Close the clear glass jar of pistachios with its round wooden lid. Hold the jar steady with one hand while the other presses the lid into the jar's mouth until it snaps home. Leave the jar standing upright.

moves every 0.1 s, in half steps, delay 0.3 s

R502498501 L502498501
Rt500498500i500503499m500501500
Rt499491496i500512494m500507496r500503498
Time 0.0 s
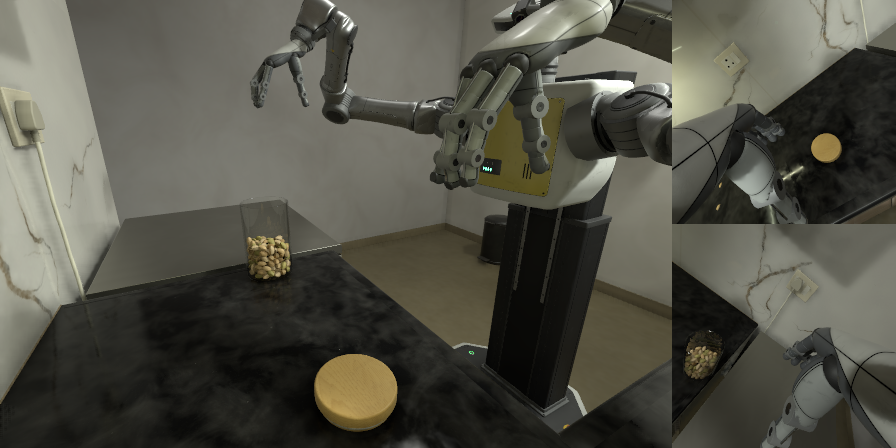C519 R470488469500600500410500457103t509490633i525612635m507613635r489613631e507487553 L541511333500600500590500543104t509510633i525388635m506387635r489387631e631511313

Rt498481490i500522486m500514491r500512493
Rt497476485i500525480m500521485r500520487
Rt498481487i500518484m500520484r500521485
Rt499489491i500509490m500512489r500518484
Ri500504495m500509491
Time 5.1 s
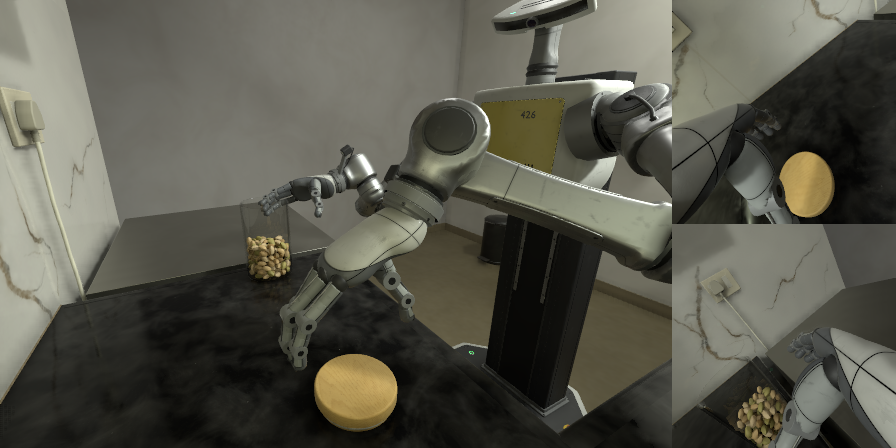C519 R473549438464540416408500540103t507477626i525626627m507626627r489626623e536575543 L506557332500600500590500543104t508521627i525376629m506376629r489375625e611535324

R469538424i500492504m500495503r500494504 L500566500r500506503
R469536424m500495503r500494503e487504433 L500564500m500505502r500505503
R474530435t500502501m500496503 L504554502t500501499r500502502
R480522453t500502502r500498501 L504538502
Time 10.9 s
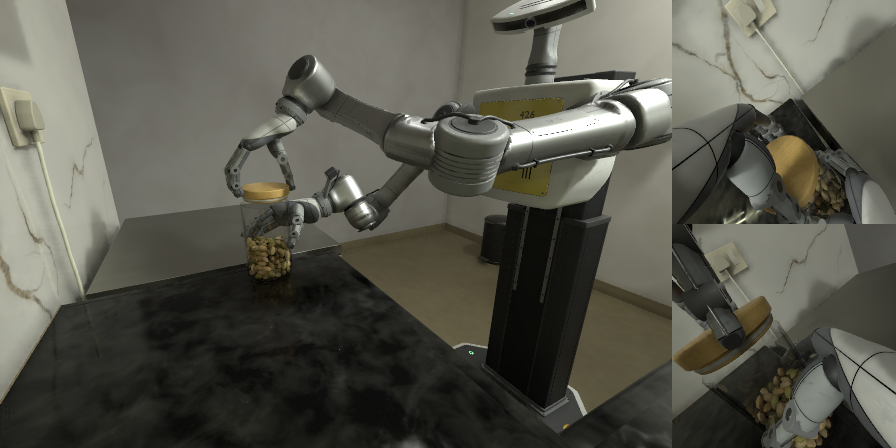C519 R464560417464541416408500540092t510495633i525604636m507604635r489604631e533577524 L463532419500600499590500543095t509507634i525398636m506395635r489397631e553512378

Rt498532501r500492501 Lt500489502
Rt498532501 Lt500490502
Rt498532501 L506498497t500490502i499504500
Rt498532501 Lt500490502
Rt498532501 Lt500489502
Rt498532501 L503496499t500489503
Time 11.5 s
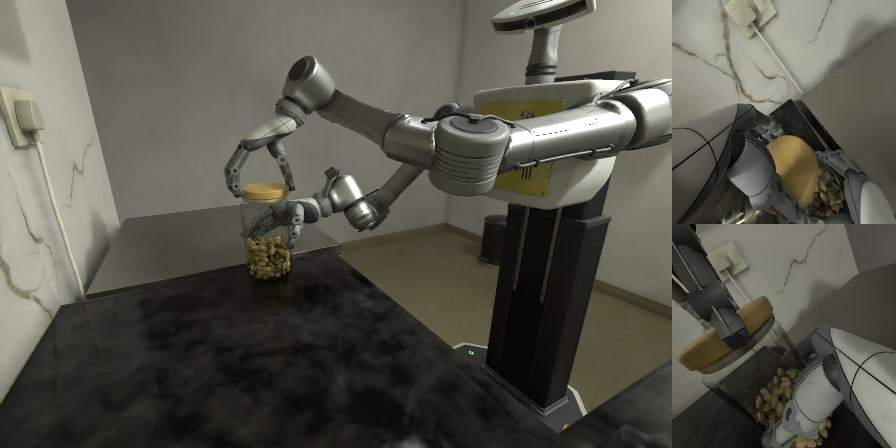C519 R464560417464541416408500540093t510495633i525605636m507604635r489604631e533577524 L464532419500600499591501542094t509507634i525398636m506395635r489397631e553513378

Rt498532501 Lt500489503
Rt498532501 L503498499t500487503i499505501m500507501
Rt498532501 L501504498499500497500t501475503i499511501m500510500r500502500
Rt498532501 L499508497498500495500t501461502i499519501m500514500r500504500
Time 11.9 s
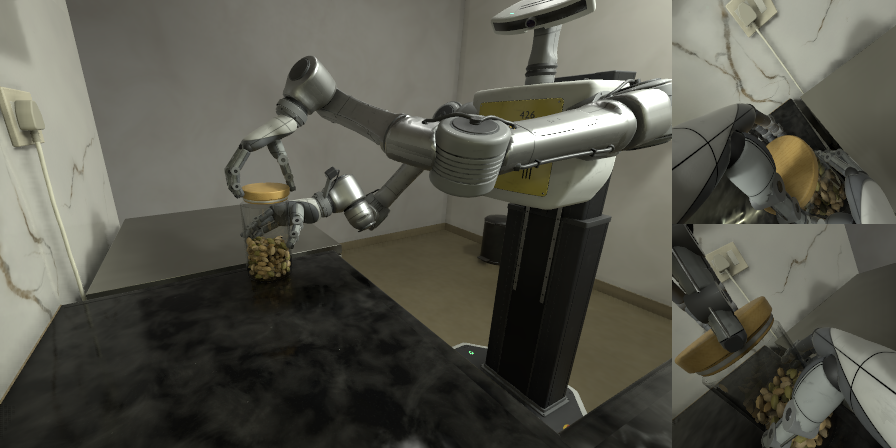C519 R464560417464541416408500540093t510495633i525605636m507604635r489604631e533577524 L464532419500600499591501542095t509508634i525398635m506394635r489397631e553513378

Rt498532501 L500510500498500495500t501460502i499521501m500515500
Rt498532501m500489501 L503512499t501462501m500516500r501506500
Rt498532501 L504512500t501462501
Rt498532501 L503512499t501463501
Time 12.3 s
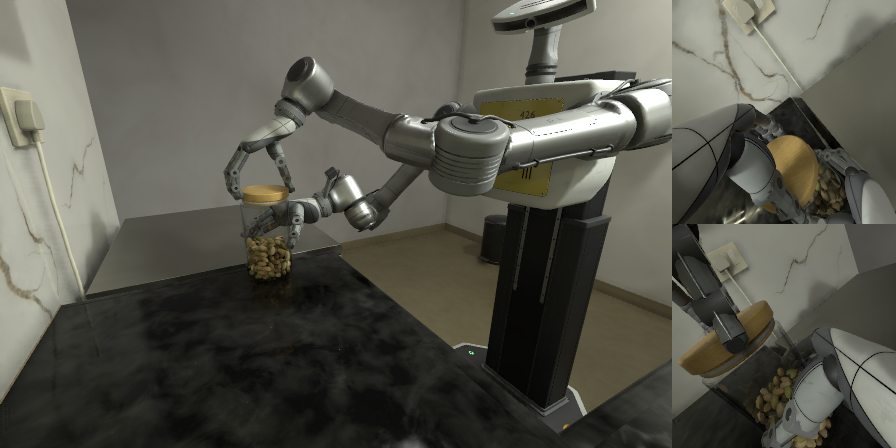C519 R464560417464541416408500540093t510495633i525605636m507604635r489604631e533577524 L463534419503600499591498542092t509505634i525398635m506394635r489397631e553512379

Rt498532501 L503512499t501463501
Rt498532501 L504514500t501463501
Rt497532501 L504516500t501463501r500506501
Rt497532501 L504520500t501463501
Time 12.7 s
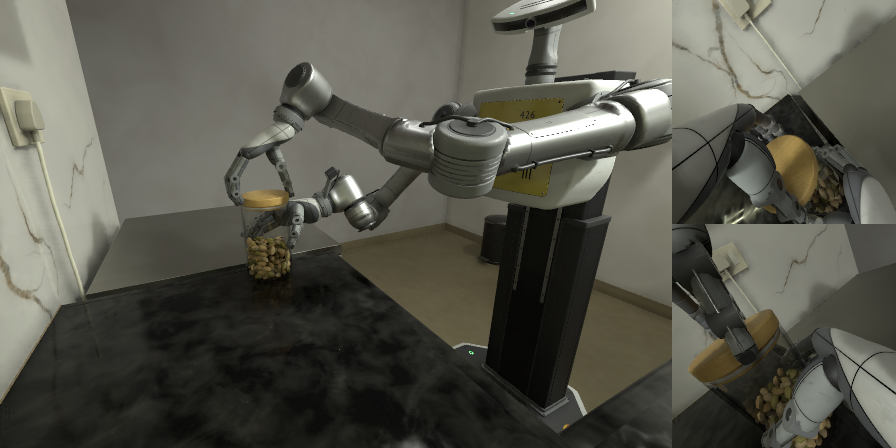C519 R464560417464541416408500540093t510495633i525604636m507603636r489603631e533577524 L463536419502600498591498543092t510505634i525398636m506394635r489397631e553514379

Rt497532501i499488502 L504522502t501463501
Rt497532501 L502522501t501462501
Rt497532501 L504524502t501462501r500506501
Rt497532501 L504524500t501462501
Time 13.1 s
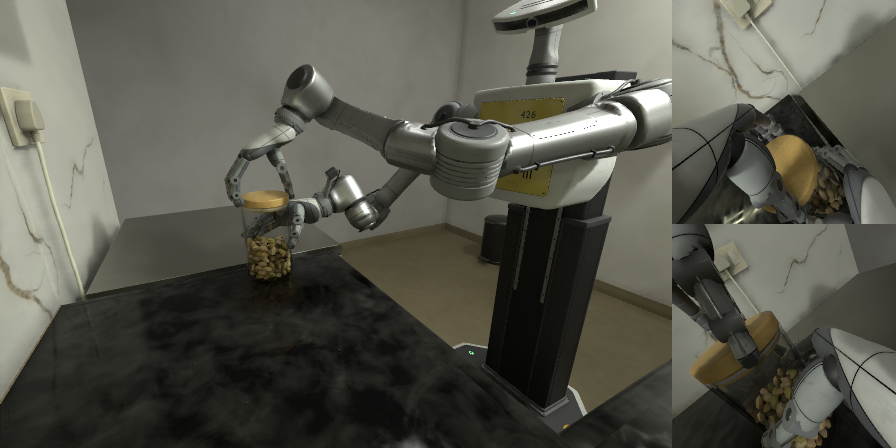C519 R464560417464541416408500540093t510495633i525604636m507603636r489603631e534577524 L464537418502600498590499543092t510504634i525398636m506394635r489397631e553515379

Rt497532501r501493501 L503524499t501462501
Rt497532501 L504524497t501462501r500505500
Rt497532501 L504524497t501462501
Rt497532501 Lt501462501
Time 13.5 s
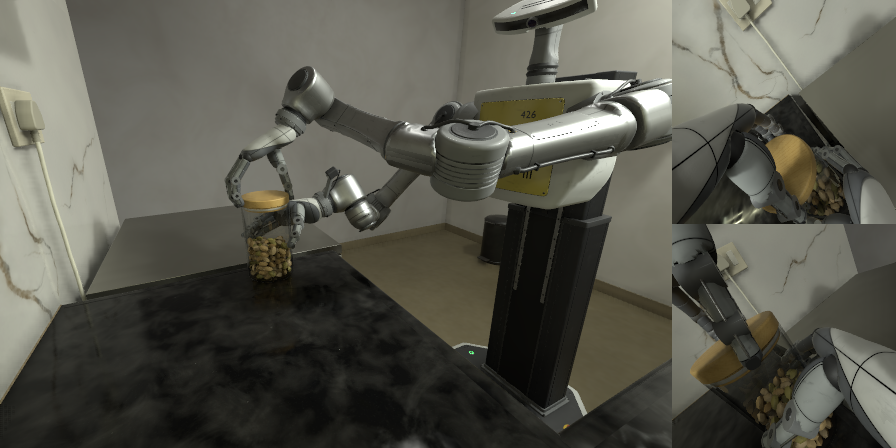C519 R464560418464541416408500540093t509495633i524605636m507603636r489603631e534577524 L463537419501600498590500543092t510504634i525398636m506394635r488396631e553515379

Rt497532501 Lt501462501r500506501
Rt497532501 Lt501462501
Rt497528501i500490501m500491500r500494501 Lt501468502i499518501m501514500
Rt499511501i500496500m500496500r500498500 L502518496t500487502i499507501m500506500r500502500
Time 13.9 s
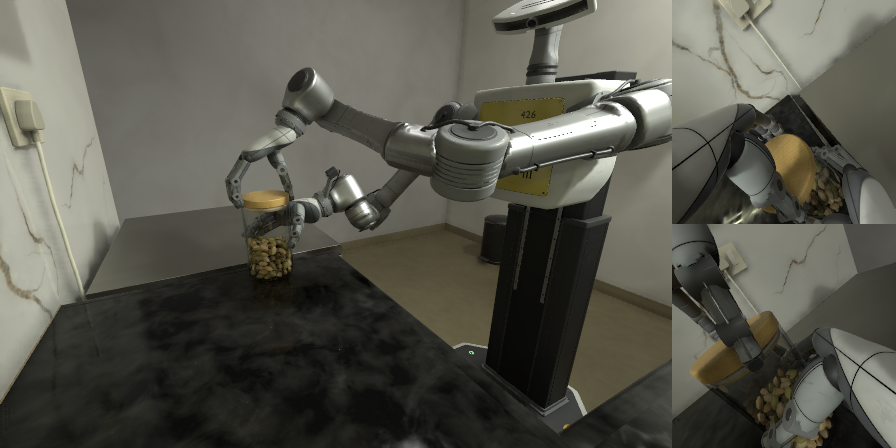C519 R464560418464541416408500540093t509495633i524605636m507603636r489603632e534577524 L464537419501600498590500543092t510504634i525398636m506394635r488396631e553515379

Rt500499500i500501500m500500501r500501500 L502512496t500501500i500499500m500500501r500500499e500494496
Rm500501500 L504506497m500499500r500499500e500484491
Ri500501501m500501500r500501500 L505496496i500499500r500499500e500482491
Rt500501501i500501501m500501500r500501500 L506490497t500499500m500499499r500499500e497484496
R504498500t500500501i500501500m500503500r500503500 L505488498t500500501i500498500m500498500r500498500
R509494509t499496500i500505498m500507500r500508500 L504472500t499505498i499497501m500493500r500493500
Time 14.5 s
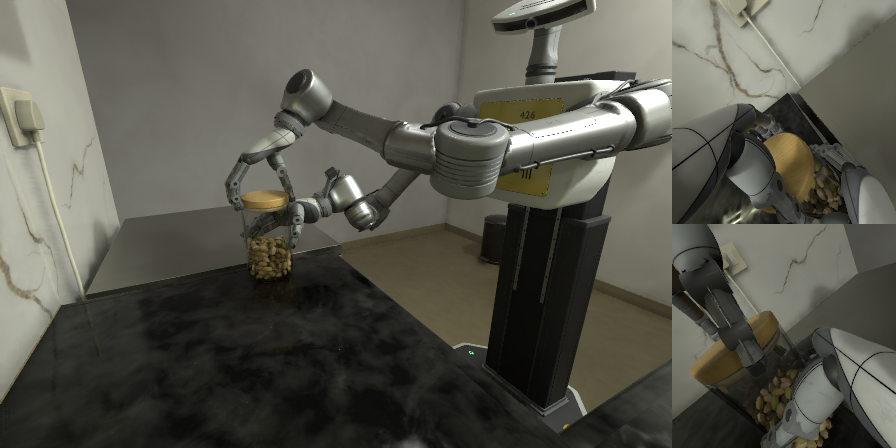C519 R464560418464541416408500540098t509491633i525607636m507604636r489604632e533577524 L463539419503600498590498543097t509507634i526396635m506392635r488395631e553513377

R513488521t499494498i500510495m500511498r500512498 L503456499t499511495i499487497m500490498r500487498
R519482536t499490495i500515492m500512495r500513495 L508438498t499511495i499489496m501492497r501489497
R523476545t499492496i500515492m500509495e500494541 L516426495t499505497i500492496
R526470556t500496497i500508495 L542434486i500495497
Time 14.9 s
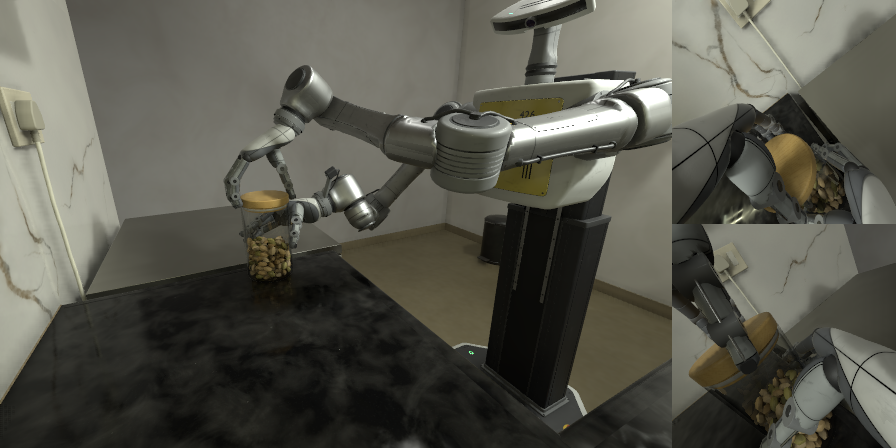C519 R465559419464541416408500540103t509489632i525610635m507610636r489610632e534577526 L463535419503600499590498543104t509510633i525391636m506387635r488390631e553509377

R529468564t500501499i500499500 L567452478t500498501
R530466562i500495502 L580470471e528486433
R530468558i500496502 L582478472e531468428
R525472550 L573486476e532462433
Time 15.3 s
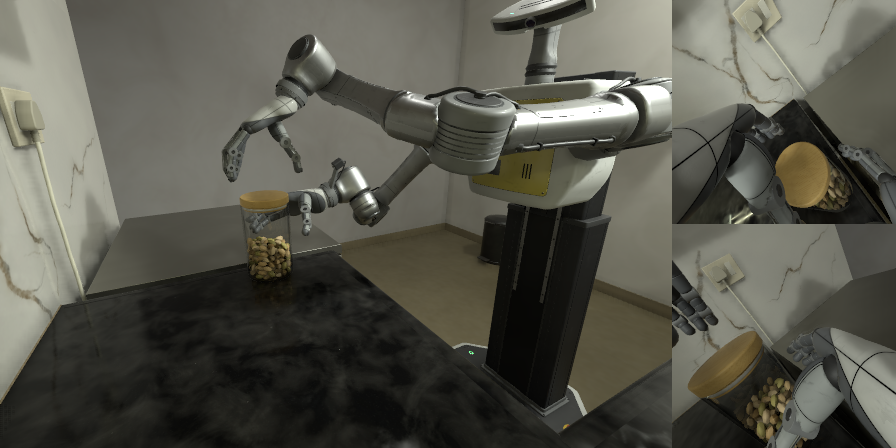C519 R470554431464540416408500540103t508481628i525624628m507620631r489621627e535576536 L471521416502600498591499543104t508517629i524386634m507381632r489381628e555505372

R520478543 L560490483e530464450
R512486527 L535494490e518476471
Re497496510 L515498494
hold
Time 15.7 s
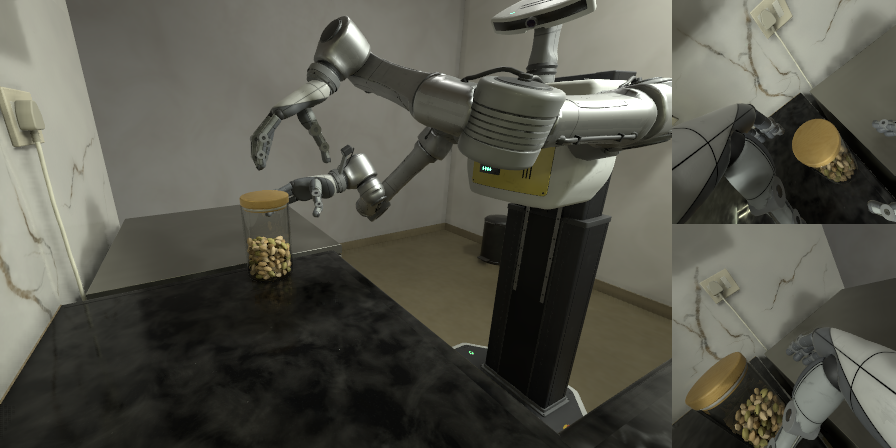C519 R475548442464540416408500540103t508482628i525621630m507621631r489621627e538574546 L485517411502600498591499542104t508516630i524386634m507381632r489381628e561498358

hold
hold
hold
hold
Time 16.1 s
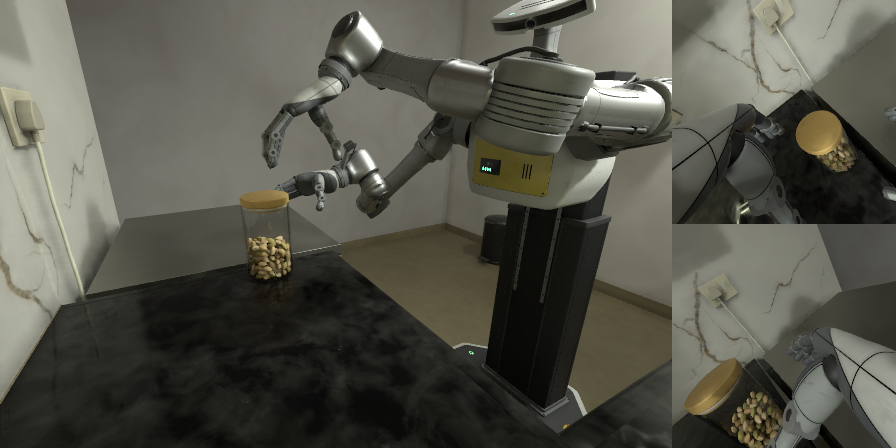C519 R475548444464540416408500540103t508482628i525621630m507621631r489621627e537574548 L487517411503600498590498543104t508516630i524386634m507381632r489381628e562496357

R504498497
hold
hold
hold
hold
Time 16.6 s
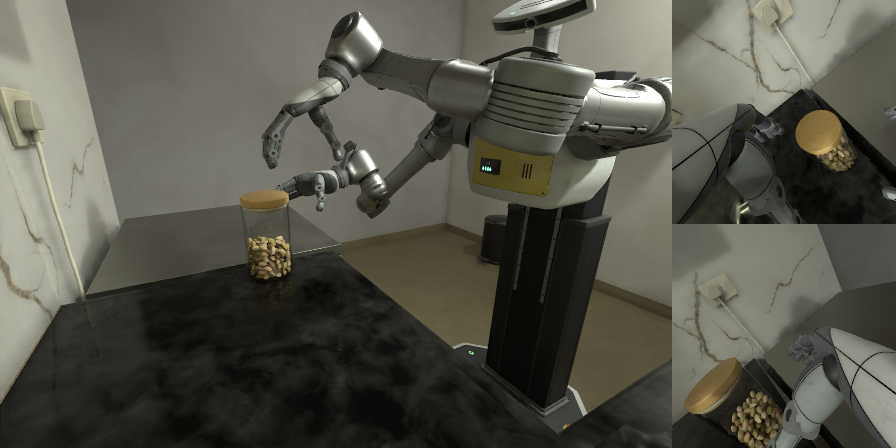C519 R475548444464540416408500540103t508482628i525621630m507621631r489621627e537574547 L487517411503600498590498543104t508516630i524386634m507381632r489381628e562496357

hold
hold
hold
hold
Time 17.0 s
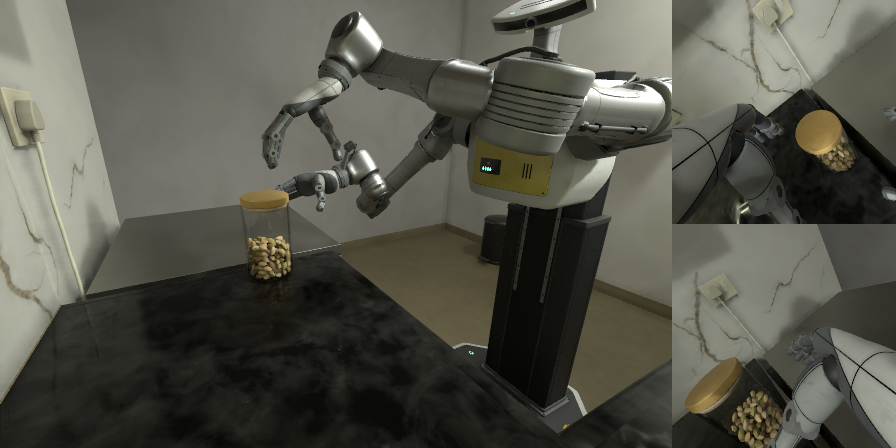C519 R476548444464540416408500540103t508482628i525621630m507621631r489621627e537574547 L487517411503600498590498543104t508516630i524386634m507381632r489381628e562496357

hold
hold
hold
hold
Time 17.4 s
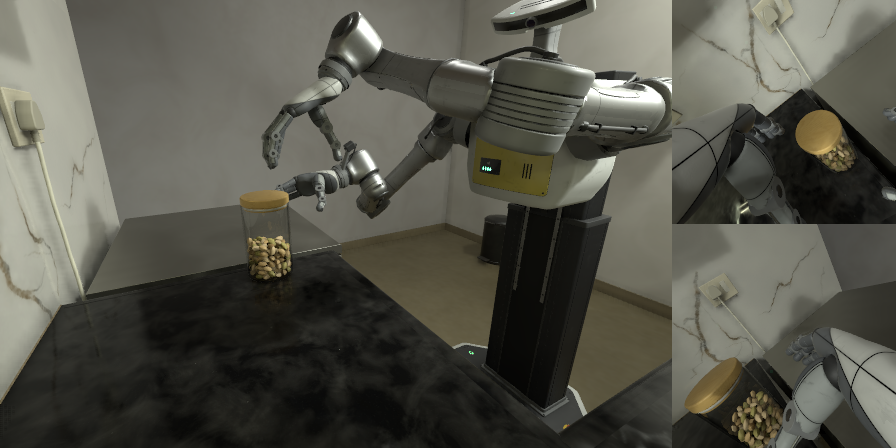C519 R475548444464540416408500540103t508482628i525621630m507621631r489621627e537574547 L487517411503600498590498543104t508516630i524386634m507381632r489381628e562496357

done
